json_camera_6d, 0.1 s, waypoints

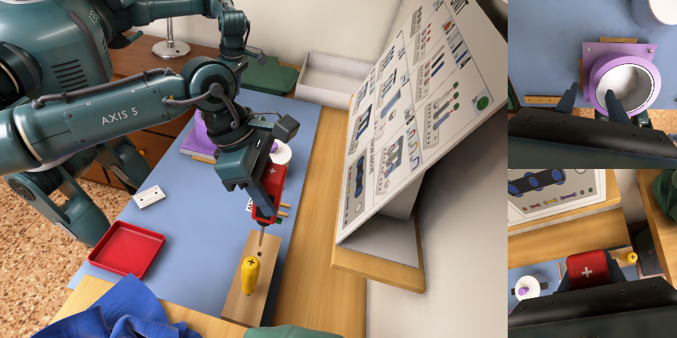R 30 45 496, 42 73 55, -28 68 -68, 42. L -69 -222 920, -8 69 72, -46 61 -64, 50. Base. Camera 654, 7 -70 -71
{"right": {"position": [0.030, 0.045, 0.496], "rotation": [0.864, -0.136, -0.485, -0.277, 0.675, -0.684], "gripper": 0.042}, "left": {"position": [-0.069, -0.222, 0.920], "rotation": [0.883, 0.381, -0.276, -0.464, 0.611, -0.642], "gripper": 0.050}, "base": [0.000, 0.000, 0.000]}

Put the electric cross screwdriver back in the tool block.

{"right": {"position": [0.029, 0.059, 0.510], "rotation": [0.865, -0.137, -0.483, -0.275, 0.675, -0.684], "gripper": 0.032}, "left": {"position": [-0.069, -0.222, 0.921], "rotation": [0.885, 0.378, -0.272, -0.460, 0.613, -0.643], "gripper": 0.050}, "base": [0.000, 0.000, 0.000]}
